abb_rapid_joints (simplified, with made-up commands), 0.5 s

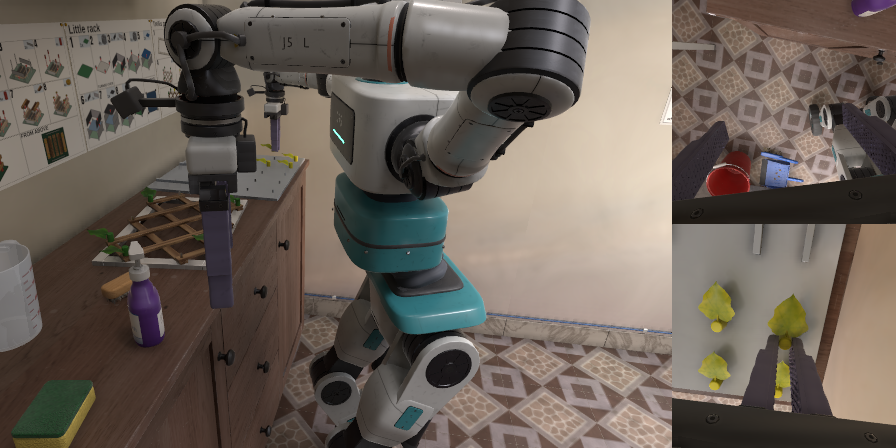R joints 56 93 -64 36 -82 86 -38, 202 -815 56, 0 0 -100, -33 -94 0, 13. L joints -11 124 26 112 125 -88 33, 364 346 238, 0 0 -100, 0 -100 0, 128. Torso joints 339. Base. Camera 339 860 529, -20 -89 -42, -98 20 4
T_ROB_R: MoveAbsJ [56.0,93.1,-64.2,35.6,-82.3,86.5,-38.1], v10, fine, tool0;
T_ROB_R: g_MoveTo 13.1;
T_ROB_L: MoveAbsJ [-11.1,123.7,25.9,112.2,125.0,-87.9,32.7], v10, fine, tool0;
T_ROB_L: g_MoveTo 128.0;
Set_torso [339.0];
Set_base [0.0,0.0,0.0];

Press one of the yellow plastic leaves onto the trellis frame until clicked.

T_ROB_R: MoveAbsJ [66.0,97.9,-62.7,59.6,-88.9,94.4,-26.0], v200, fine, tool0;
T_ROB_R: g_MoveTo 0.1;
T_ROB_L: MoveAbsJ [-11.0,123.7,25.9,112.1,125.1,-88.0,32.7], v10, fine, tool0;
Set_torso [338.1];
